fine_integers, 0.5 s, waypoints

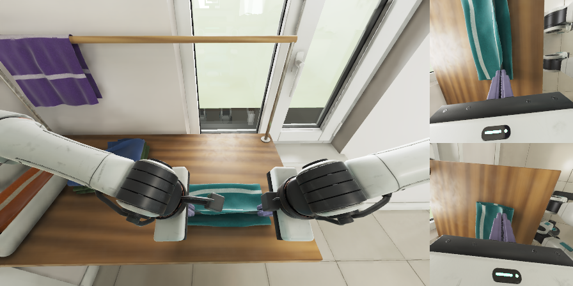R 358 -130 37, 33 8 -94, -95 0 -33, 3. L 357 69 38, 32 -7 -94, -95 -3 -32, 3. Base. Head 0 42. Camera 154 0 469, 74 0 -67, 0 -100 0
35816,-13024,3729,-20224,19952,-2603,257,35741,6910,3801,-20862,20578,-4225,253,0,0,0,2,7336

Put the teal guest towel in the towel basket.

34953,-13001,3780,-20338,20079,-2516,2847,34909,6921,3811,-20936,20629,-3993,2852,-12,1,3,-22,7327
